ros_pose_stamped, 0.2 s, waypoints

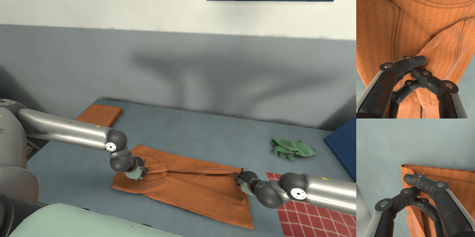R 431 -243 39, 55 1 -84, -84 0 -55, 0, tips 0 0 141, 23 -10 141, 0 14 149, -23 -6 141. L 351 253 48, 24 -1 -97, 97 2 24, 0, tips 0 1 140, 23 7 141, 0 -13 150, -23 10 141. Base. Head 12 45. Camera 133 17 693, 69 15 -71, 21 -98 0
right_pose: {position: {x: 0.4306, y: -0.2432, z: 0.0393}, orientation: {x: -0.678, y: 0.677, z: -0.201, w: 0.205}}
right_gripper: {position: 0.0000}
right_thumb: {thumb_x: 0.0000, thumb_y: 0.0000, thumb_z: 0.1415}
right_index: {index_x: 0.0230, index_y: -0.0098, index_z: 0.1411}
right_middle: {middle_x: 0.0000, middle_y: 0.0140, middle_z: 0.1493}
right_ring: {ring_x: -0.0230, ring_y: -0.0057, ring_z: 0.1414}
left_pose: {position: {x: 0.3509, y: 0.2528, z: 0.0478}, orientation: {x: 0.697, y: 0.707, z: 0.081, w: 0.089}}
left_gripper: {position: 0.0000}
left_thumb: {thumb_x: 0.0000, thumb_y: 0.0015, thumb_z: 0.1403}
left_index: {index_x: 0.0230, index_y: 0.0073, index_z: 0.1409}
left_middle: {middle_x: 0.0000, middle_y: -0.0132, middle_z: 0.1496}
left_ring: {ring_x: -0.0230, ring_y: 0.0097, ring_z: 0.1409}
base: {forward: 0.0000, left: 0.0000, turn_left: 0.000}
head: {pan: 0.209, tilt: 0.784}

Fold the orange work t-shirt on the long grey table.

right_pose: {position: {x: 0.4321, y: -0.2438, z: 0.0408}, orientation: {x: -0.686, y: 0.684, z: -0.175, w: 0.178}}
right_gripper: {position: 0.0453}
right_thumb: {thumb_x: 0.0000, thumb_y: -0.0369, thumb_z: 0.1453}
right_index: {index_x: 0.0230, index_y: 0.0331, index_z: 0.1472}
right_middle: {middle_x: 0.0000, middle_y: 0.0319, middle_z: 0.1471}
right_ring: {ring_x: -0.0230, ring_y: 0.0326, ring_z: 0.1471}
left_pose: {position: {x: 0.3515, y: 0.2529, z: 0.0491}, orientation: {x: 0.698, y: 0.709, z: 0.070, w: 0.077}}
left_gripper: {position: 0.0453}
left_thumb: {thumb_x: 0.0000, thumb_y: 0.0347, thumb_z: 0.1452}
left_index: {index_x: 0.0230, index_y: -0.0322, index_z: 0.1468}
left_middle: {middle_x: 0.0000, middle_y: -0.0342, middle_z: 0.1469}
left_ring: {ring_x: -0.0230, ring_y: -0.0323, ring_z: 0.1467}
